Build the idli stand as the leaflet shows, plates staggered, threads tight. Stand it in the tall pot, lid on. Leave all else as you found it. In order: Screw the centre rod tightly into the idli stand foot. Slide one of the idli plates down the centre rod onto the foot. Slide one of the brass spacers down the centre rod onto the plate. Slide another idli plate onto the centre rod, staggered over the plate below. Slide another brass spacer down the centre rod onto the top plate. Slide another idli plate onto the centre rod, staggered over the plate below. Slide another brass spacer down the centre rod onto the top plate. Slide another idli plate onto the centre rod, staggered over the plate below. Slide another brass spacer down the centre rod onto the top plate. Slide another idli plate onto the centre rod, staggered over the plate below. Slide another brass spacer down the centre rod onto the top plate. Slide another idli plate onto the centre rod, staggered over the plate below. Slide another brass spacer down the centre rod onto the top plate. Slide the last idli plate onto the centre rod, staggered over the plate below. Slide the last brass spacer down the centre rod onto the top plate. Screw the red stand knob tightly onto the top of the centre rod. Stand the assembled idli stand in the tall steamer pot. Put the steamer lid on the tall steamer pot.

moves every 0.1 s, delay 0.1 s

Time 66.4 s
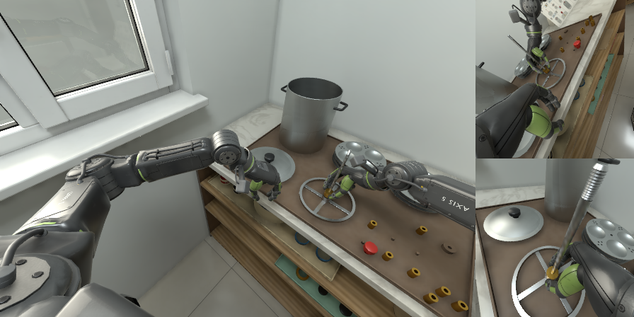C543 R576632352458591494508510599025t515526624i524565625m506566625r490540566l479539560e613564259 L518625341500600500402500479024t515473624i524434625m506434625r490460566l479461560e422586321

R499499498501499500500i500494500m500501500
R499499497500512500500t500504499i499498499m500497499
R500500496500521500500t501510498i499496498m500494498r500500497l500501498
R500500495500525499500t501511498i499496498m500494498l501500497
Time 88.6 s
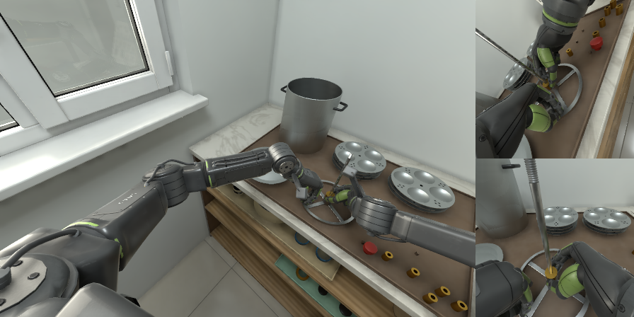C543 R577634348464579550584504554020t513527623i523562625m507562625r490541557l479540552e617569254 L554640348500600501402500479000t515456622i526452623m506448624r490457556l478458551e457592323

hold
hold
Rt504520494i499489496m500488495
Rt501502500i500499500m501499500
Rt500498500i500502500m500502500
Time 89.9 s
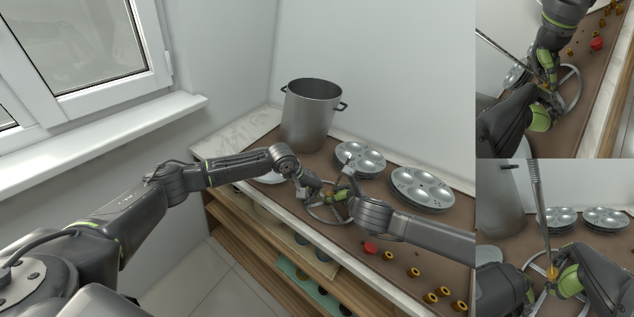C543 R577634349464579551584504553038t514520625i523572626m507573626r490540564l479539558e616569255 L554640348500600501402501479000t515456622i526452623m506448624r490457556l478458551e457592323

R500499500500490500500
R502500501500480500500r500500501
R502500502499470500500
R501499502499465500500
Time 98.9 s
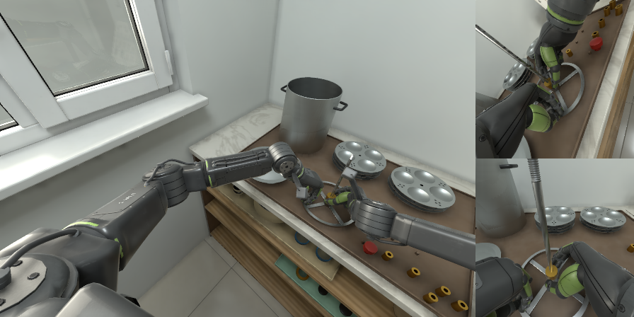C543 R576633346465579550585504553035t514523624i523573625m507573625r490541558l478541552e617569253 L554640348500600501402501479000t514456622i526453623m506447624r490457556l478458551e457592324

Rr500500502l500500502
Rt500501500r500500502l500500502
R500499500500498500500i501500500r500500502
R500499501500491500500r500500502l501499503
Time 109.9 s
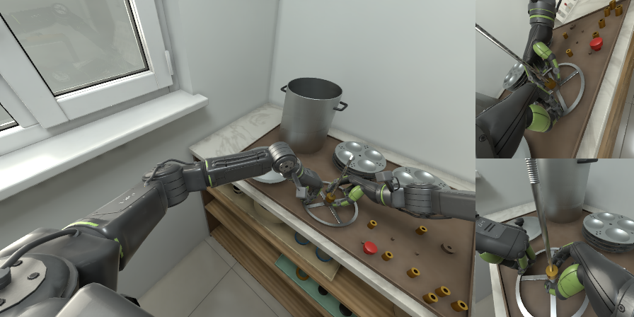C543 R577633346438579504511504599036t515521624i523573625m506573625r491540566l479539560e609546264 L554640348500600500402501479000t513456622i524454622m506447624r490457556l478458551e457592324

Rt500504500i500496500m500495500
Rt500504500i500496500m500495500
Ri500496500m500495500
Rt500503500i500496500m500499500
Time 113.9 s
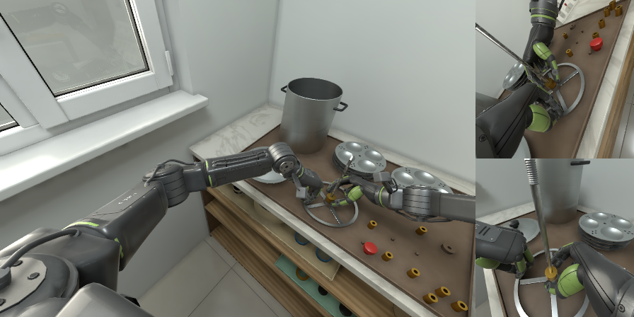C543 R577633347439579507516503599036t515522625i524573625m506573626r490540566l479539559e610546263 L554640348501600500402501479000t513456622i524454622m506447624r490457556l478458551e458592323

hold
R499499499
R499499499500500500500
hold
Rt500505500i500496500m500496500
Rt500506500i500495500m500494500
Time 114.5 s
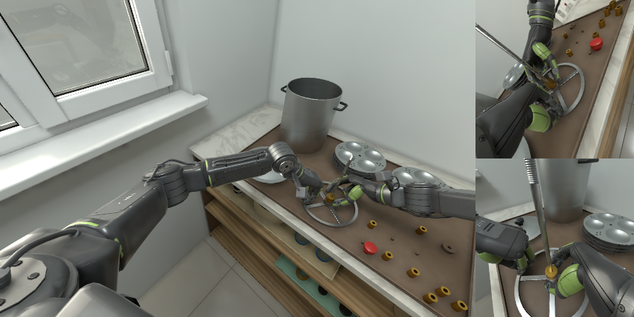C543 R577634347439579503510504599036t515522625i524572625m506573626r490540566l479539559e609547264 L554640348500600500402501479000t513456622i524454622m506447624r490457556l478458551e457592324

Rt500506500i500495500m500494500
Rt500506500i500495500m500494500
Rt500505500i500495500m500497500
R498499499t501511497i499495499m500494498r500500499
Rt502525490i498488496m499488494r500500497l500500498
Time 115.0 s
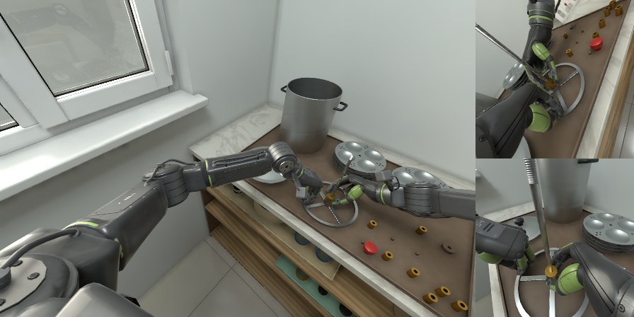C543 R577633347439579503511504599023t515528625i524567626m507566626r490540566l479539559e609547264 L554640348500600500402501479000t513456622i524454622m506447624r490457556l478458551e457592324

Rt504537482i497482493m499481491l501500497
Rt505537482i498481493m499481491r500500497
R499499498500509501500t506537482i498480493m499480491r500500497l501501497
R498500497500521501500r500500497
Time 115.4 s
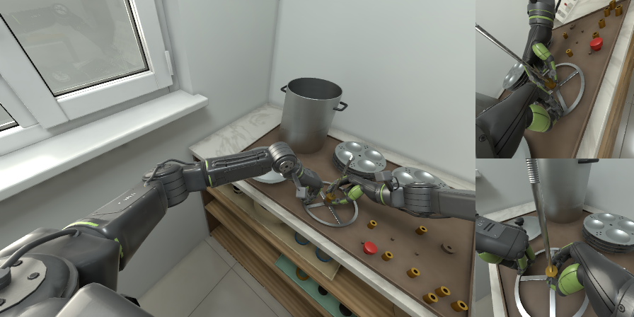C543 R577634347439579504512504599020t514530624i524565625m506565625r490540563l479539556e609547264 L554640348500600500402500479000t513456622i524454622m506447624r490457556l478458551e457592324

R497500496500527500500r500500497l500500498
R496500496500528500500r500500497l500500498
R496501496499529500500
R497500496499531500500t508536483r500501498l500501498
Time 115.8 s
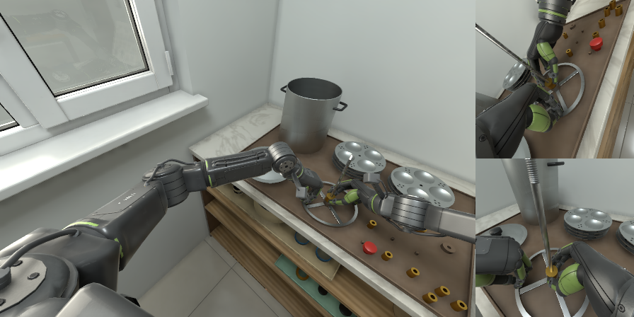C543 R577633347445579528550504586020t513531624i524566626m506566626r490540559l479540553e618555254 L553640348500600500402500479000t513456622i524454622m506447624r490457556l478458551e457592324

R497500497500531500500
R496500498500529500500
R497499498500521500500r499501499l500501499
R499499499500510500500
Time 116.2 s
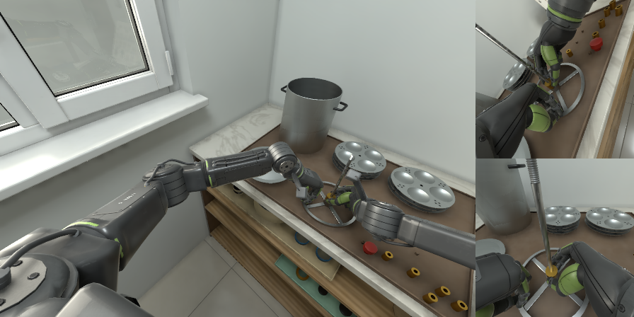C543 R576633346462579549582504557020t513531624i524566626m506566626r491541557l479541552e618568252 L554640348501600500402501479000t513456622i524454622m506447624r490457556l478458551e457592324

hold
Rt509536483r500501499
Rt508534485
Rt504518494i498490497m500490496
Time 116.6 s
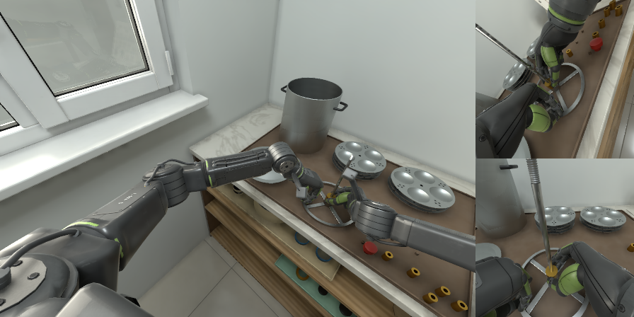C543 R576634346465579551585504553020t513531624i524566626m506566626r490542556l478542551e617569253 L554640348501600500402501479000t513456622i524454622m506447624r490457556l478458551e457592324

Rt499500500i500501500m500501500r500499500
Rt499498500i500502500m500503500
Rt499497500i500504500m500505500
Rt500492500i500508500m500508500r500499502l500499502
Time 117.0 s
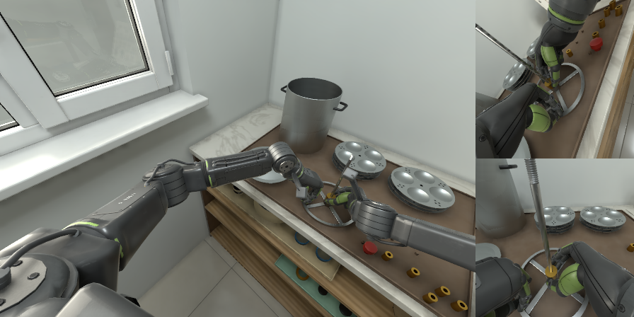C543 R577633346465579551585504553025t513528624i524568626m506568626r490541556l478542551e617569253 L554640348501600500402501479000t513456622i524454622m506447624r490457556l478458551e457592324

Rt501491500i500505500m500505500r500499506l500499503
Rt502495500i499502500m500502500l501497504
Ri499499500l501499505
Rt501501500m500499499r500500502l500500503
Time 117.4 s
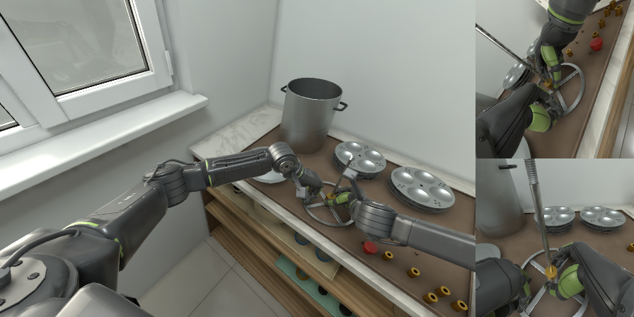C543 R577634346465579551585504553038t514520624i524573626m506574626r490540562l479539555e617569253 L554640348500600500402501479000t513456622i524454622m506447624r490457556l478458551e457592324

Rr500500502l500500503
R499499500500495500500r500500502
R500499500500487500500r500500502
R502500501500477500500r500500502l500500501
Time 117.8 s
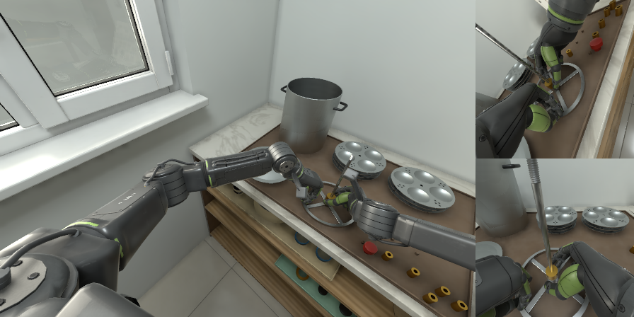C543 R576634346462579548581504558036t515521624i523573626m506573625r490540564l479539558e617569253 L554640348501600500402501479000t513456622i524454622m506447624r490457556l478458551e457592324

R502501502500467500500
R502499502500464501500
R501497503500470501500
R501496504501476500500
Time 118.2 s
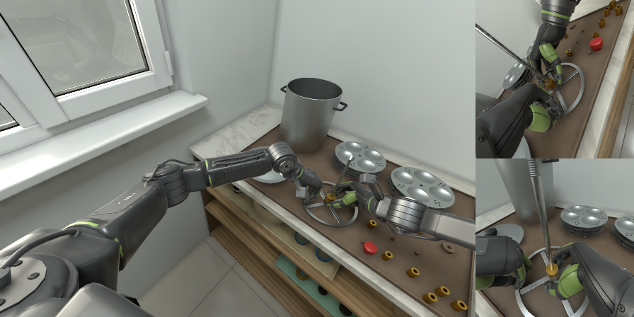C543 R576634346444579525546505589036t515521624i523573626m506573625r490540566l478539559e619560251 L553640348500600500402500479000t513456622i524454622m506447624r490457556l478458551e457592324

R502496504502478500500e472464534
R502496503501480500500e478484525
R500499500499484500500e488499513
R500500498499490500500
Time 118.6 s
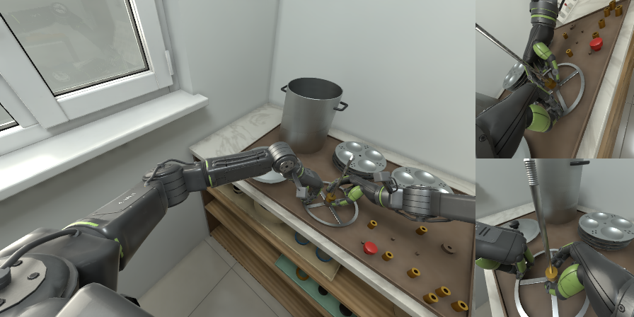C543 R577633347439579507516503599036t515521624i523573626m506573625r490540566l478539559e611546263 L554640348501600500402501479000t513456622i524454622m506447624r490457556l478458551e458592323

hold
hold
hold
R498499500t500502500i500497499m500498500
Rt500504500i500494499m500496500
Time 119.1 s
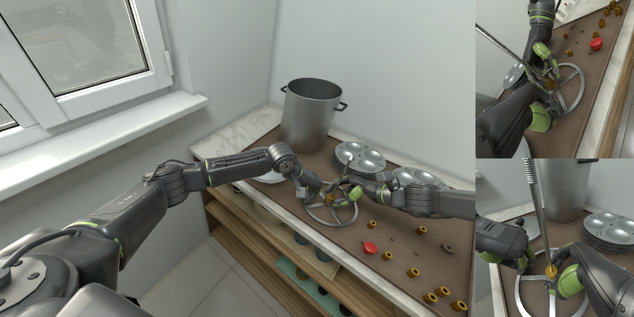C543 R577634347438579503510504599036t515521624i523573626m506573625r490540566l478539559e609547264 L554640348500600500402501479000t513456622i524454622m506447624r490457556l478458551e457592324

Rt500504500i500495500m500496500
R499499499t500504500i500497500m500496500
Rt500504500i500496500m500496500
Ri500501500m500496500
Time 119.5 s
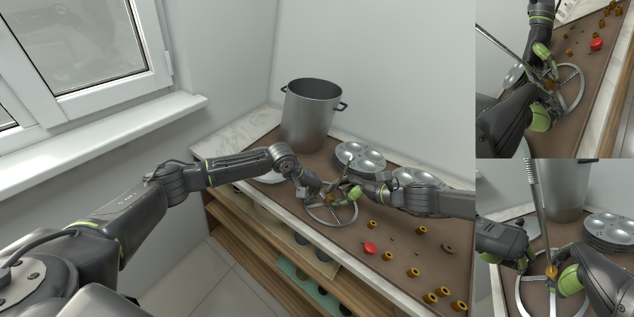C543 R577634347438578503510504599027t515526624i523568625m506568625r490540566l478539559e609547265 L554640348500600500402501479000t513456622i524454622m506447624r490457556l478458551e457592324

Rt500504500i500501500m500501500
R499499498500502499500t500505499i500496499m500497499
R499500498500512499500t502520494i499488497m499489496r500500498l501500498
R498500497500522500500t504532486i498482494m499482492r500500497
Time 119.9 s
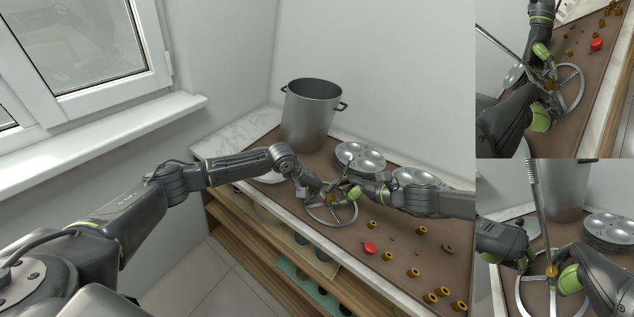C543 R577634347439579504512504599024t515529624i524568625m506568625r490540566l478539559e609547264 L554640348500600500402501479000t513456622i524454622m506447624r490457556l478458551e457592323

R497500496500527500500t505536484i497482494m499482492r500500497l501501497
R497500495500528500500t505536484i497481494m499481492r500500497
R497500495499530500500t506535484m499480491r500500497l500500498
R497500496499531500500i497480493r500500497l500500498
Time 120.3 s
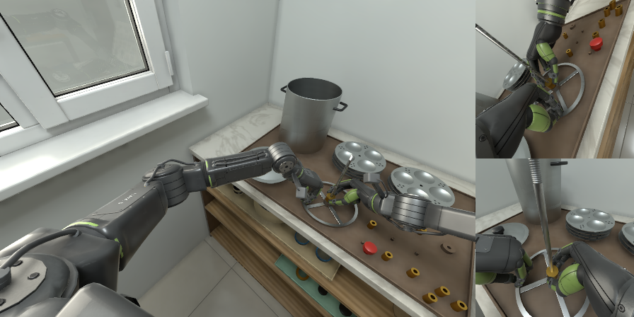C543 R576634347444579527547504588020t513531624i524566625m506567625r490540562l479540556e618557253 L553640348500600500402501479000t513456622i524454622m506447624r490457556l478458551e457592324

R497500497500530500500t507534484r500500497l500500498
R497500497501528500500
R498500498500519500500r500501497l500501498
hold
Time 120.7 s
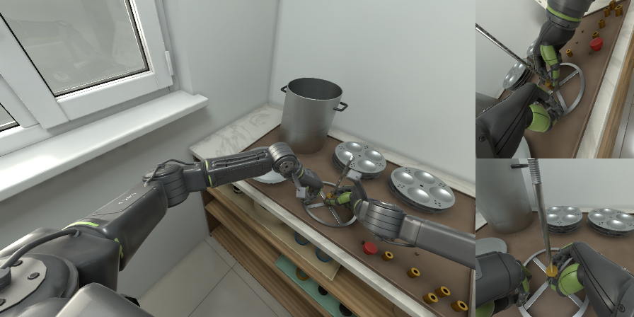C543 R576634346462579548581504558020t514531624i524566626m506566625r490540559l479540554e618569252 L554640348501600500402501479000t513456622i524454622m506447624r490457556l478458551e457592324

hold
R500499499500500500500t506530488i498483494m500483493r500501499l500501499
Rt502513496i499493498m500493497l500500499
R500499499t500499500i500501500m500501500r500500501l500500501
R500499499t499497500i499503500m499503500r500499501
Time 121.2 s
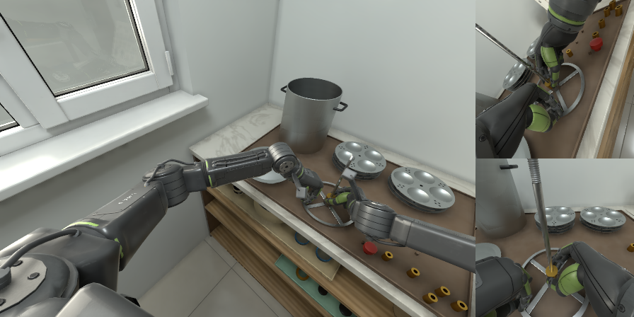C543 R576634346465579551585504553021t514530624i524566626m507566625r490542557l478541552e617570253 L554640348501600500402501479000t513456622i524454622m506447624r490457556l478458551e457592324

Rt500496500i499504500m499505500
Rt500492500i500507500m500507500r500500502l501499502
Rt501493500i500504500m500503500r500499504l501498503
Rt501496500i500501500l500499502
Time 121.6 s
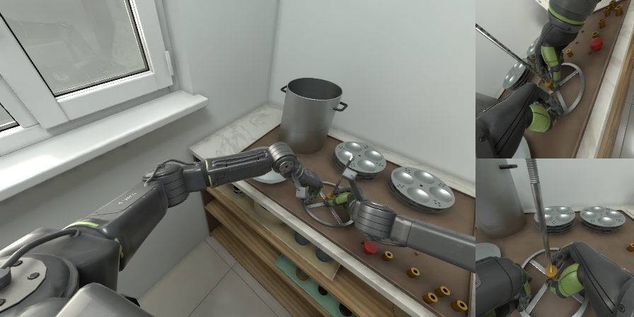C543 R577634346465579551585504553032t514525624i523571626m506572625r491541558l478541553e617570253 L554640348500600500402501479000t513456622i524454622m506447624r490457556l478458551e457592324

Rr500498503l500500502
Rr500500502l500500502
Rr500500502
R500499500500494500500m501500500r500500502l500500502
R500499501500486500500
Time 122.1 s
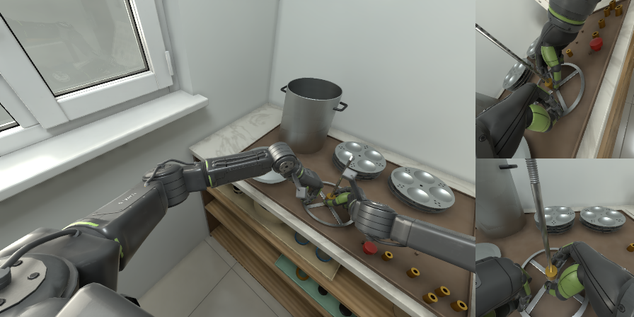C543 R576634346465579551585504553036t515521624i523572626m506572625r491539563l479539557e617570253 L554640348500600500402501479000t513456622i524454622m506447624r490457556l478458551e457592324

R502500501500475500500r499500502l500500502
R502501502499465500500r499501502
R502499502500465501500
R501497503501471501500
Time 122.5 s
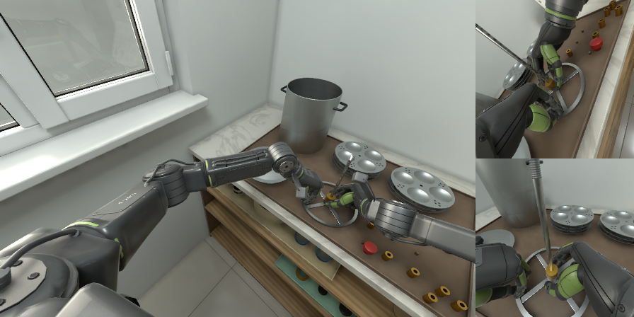C543 R576635346449579534560505580036t515521624i523572626m507572625r490539566l478539559e620564250 L554640348500600500402501479000t513456622i524454622m506447624r490457556l478458551e457592324

R501497503501476500500
R502495504501479500500e472463533
R502496503501482500500e479485523
R499500499499485500500e488501514
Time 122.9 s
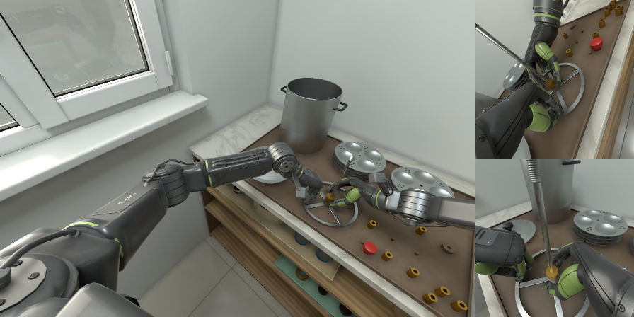C543 R577633347440579513525503597036t515521624i523572626m507572625r490540566l478540559e612547261 L554640348501600500402501479000t513456622i524454622m506447624r490457556l478458551e457592324

R499500499499491500500
hold
R499499499
R499499499500500500500
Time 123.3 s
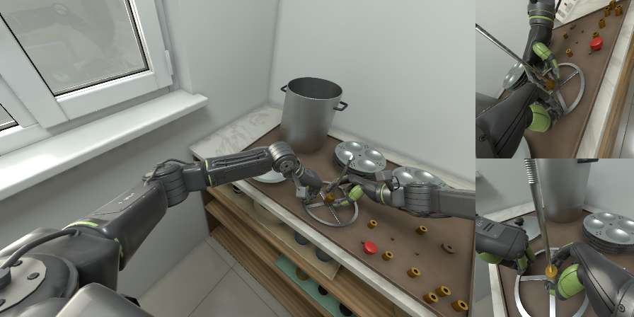C543 R577633347438579503511504599036t515521624i523572626m507572625r490540566l478540559e609546265 L554639348500600500402500479000t513456622i524454622m506447624r490457556l478458551e457592324

hold
Rt500504500i500494499m500495500
hold
Rt500504500i500495500m500495500
R498498499t500503500i500501500m500495500
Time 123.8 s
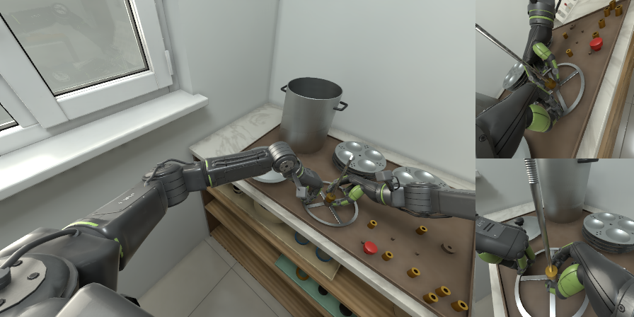C543 R577633347438579503511504599029t515524624i523568625m507568625r490540566l478540559e609546265 L554639348500600500402501479000t513456622i524454622m506447624r490457556l478458551e457592324

Rt500503500m499500500
R499499499t500503501
Rt500503500
Rt500504500i500501500
Rt500503500
Rt501510497i500496499m500494498r500500499l501500499
Rt502518494i499491498m500490496r500500497l501500497
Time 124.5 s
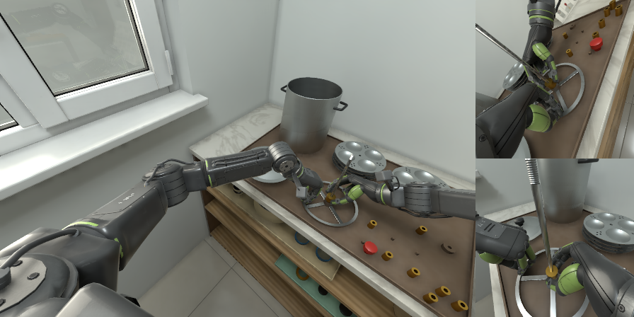C543 R577633347438579503511504599025t515529625i523570625m506568625r490540566l478540559e609546265 L554640348500600500402501479000t513456622i524454622m506447624r490457556l478458551e457592324

hold
Rt502520493i499491498m500489496r500500497l501500497
Rt502524491i499489497m500488496r500500497
Rt503526490m500487495r500500497l500500498
Rt503527489i498488497m500486495r500500497l500500498
Rt503528489r500501497l500500498
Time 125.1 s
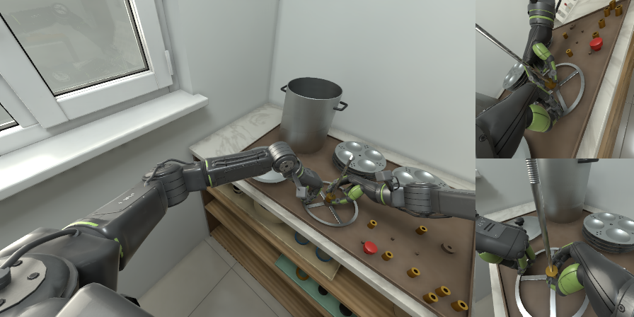C543 R577633347438579503511504599021t515531624i524567625m506567625r490540561l479540555e609546265 L554639348500600500402501479000t513456622i524454622m506447624r490457556l478458551e457592324

Ri498487496r500501497l500501498
R499499500500501500500t503529488m499485494l500501498
R498499499500510500500t503530487r500501498
R498499497500521500500t504532486i498486496m499484494l500501499
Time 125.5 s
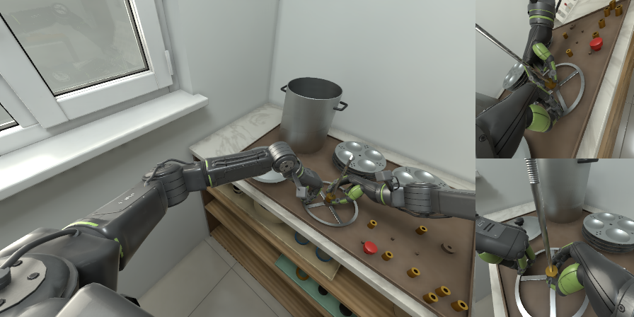C543 R577633347438579504511504599021t515531624i523567625m506566625r490540558l478541552e609546265 L554640348500600500402501479000t513456622i524454622m506447624r490457556l478458551e457592324

R497500496500527500500t505535483i498484495m499483492r500501499l500501499
R496500496500529500500t506536483m499481492r500502499
R497500496499530500500m499481491
R497500496500531500500i498483494
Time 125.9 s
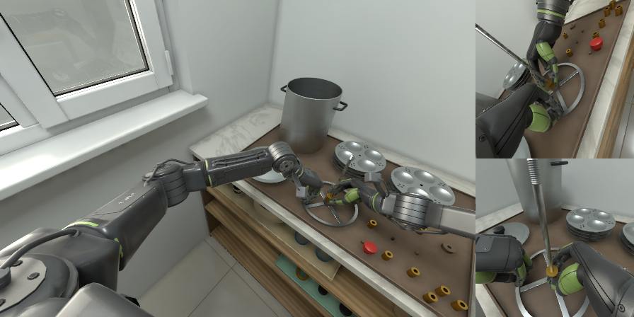C543 R576633347444579526547504588020t513532624i523567625m505567625r490542556l478542551e618556253 L553640349500600500402500479000t513456622i524454622m506447624r490457556l478458551e457592324

R497500497500530499500
R497500497500528500500e490515512
R498499498500520500500
hold
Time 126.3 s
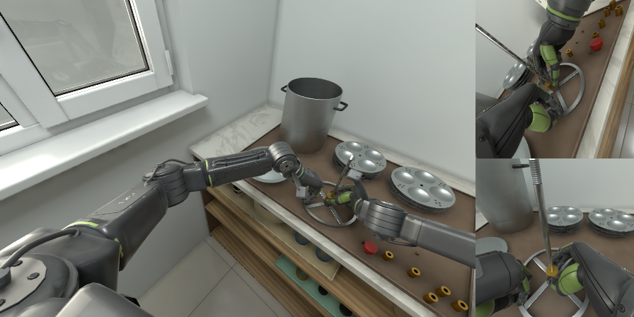C543 R576633346461579548581504559020t513532624i524567625m505567625r490543556l478542551e618568252 L554640348501600500402501479000t513456622i524454622m506447624r490457556l478458551e457592324

hold
Rt507532486i498484495m501483493
Rt503515495i499493498m501492497
Rt499500500i500501500m499500500
